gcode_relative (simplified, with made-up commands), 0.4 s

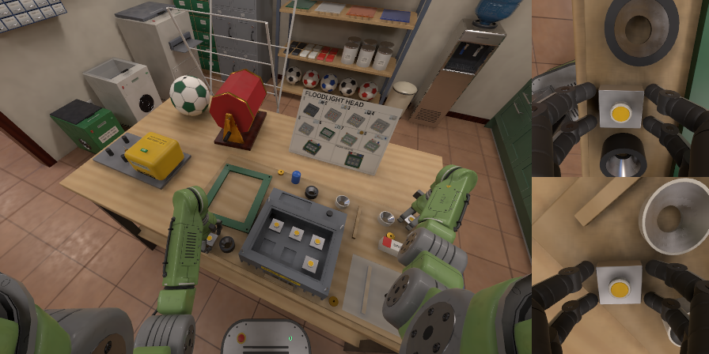R 495 -560 29, 0 0 -100, -49 87 0, 49, tips 19 -32 146, 18 32 146, -18 32 146, -18 -32 146. L 419 205 30, 0 0 -100, 93 -37 0, 47, tips 18 31 147, 18 -32 147, -18 -32 146, -18 32 146. Base. Head 0 52. Camera 109 -2 785, 62 0 -79, 0 -100 0

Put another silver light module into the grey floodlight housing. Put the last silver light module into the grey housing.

T1 G91 G1 X0.0 Y0.0 Z0.0 A0.0 B0.0 C0.0 S10.4
T1 M100 (thumb) -0.1 17.5 -4.8
T1 M100 (index) 0.0 -24.1 -7.8
T1 M100 (middle) 0.0 -24.7 -8.2
T1 M100 (ring) 0.0 24.1 -8.3
T2 G91 G1 X0.0 Y0.0 Z0.0 A0.0 B0.0 C0.0 S23.4
T2 M100 (thumb) 0.0 -18.9 -5.9
T2 M100 (index) 0.0 27.0 -9.5
T2 M100 (middle) 0.0 25.0 -8.5
T2 M100 (ring) 0.0 -25.1 -8.5
